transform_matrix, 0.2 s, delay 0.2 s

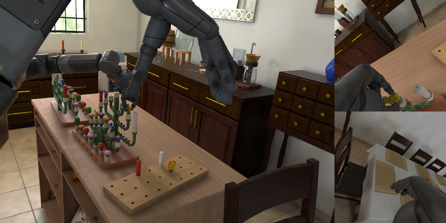R 439 -319 534, 0 0 -100, 100 0 0, 96, tips 15 -12 123, 21 106 124, 4 106 125, -13 107 122, -28 104 102. L 429 487 223, -5 -1 -100, -82 -58 4, 7, tips 16 -30 124, 16 -60 125, 7 -45 63, -10 -42 56, -22 -42 51. Base. Camera 352 -688 637, 19 92 -34, 98 -17 8
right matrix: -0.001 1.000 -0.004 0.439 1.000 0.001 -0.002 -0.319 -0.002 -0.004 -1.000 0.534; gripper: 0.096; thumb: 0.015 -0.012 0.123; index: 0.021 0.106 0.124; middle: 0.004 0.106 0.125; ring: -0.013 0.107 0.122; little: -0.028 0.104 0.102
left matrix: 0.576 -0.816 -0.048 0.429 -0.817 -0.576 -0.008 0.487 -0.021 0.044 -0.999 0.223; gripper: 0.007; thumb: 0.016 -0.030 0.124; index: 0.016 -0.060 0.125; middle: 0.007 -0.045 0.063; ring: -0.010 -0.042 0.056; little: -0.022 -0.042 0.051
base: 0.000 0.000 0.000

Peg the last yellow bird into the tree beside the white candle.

right matrix: -0.001 1.000 -0.003 0.439 1.000 0.001 -0.002 -0.319 -0.002 -0.003 -1.000 0.534
left matrix: 0.577 -0.816 -0.047 0.429 -0.817 -0.577 -0.008 0.486 -0.020 0.043 -0.999 0.218; gripper: 0.000; thumb: 0.016 -0.040 0.121; index: 0.018 -0.050 0.122; ring: -0.011 -0.042 0.056
